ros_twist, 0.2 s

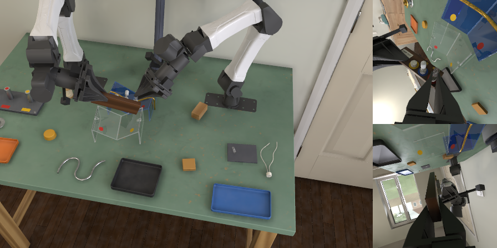R 311 -94 194, -18 93 -32, -98 -17 7, 15. L 254 -2 167, 57 -57 -60, -16 64 -76, 11. Camera 1070 277 1012, -65 -9 -76, -17 98 3

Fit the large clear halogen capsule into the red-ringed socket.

right_twist: {linear: {x: -0.002, y: 0.000, z: 0.000}, angular: {x: 0.00, y: 0.01, z: 0.00}}
right_gripper: {position: 0.005}
left_twist: {linear: {x: 0.003, y: 0.001, z: -0.002}, angular: {x: 0.01, y: -0.01, z: 0.01}}
left_gripper: {position: 0.001}
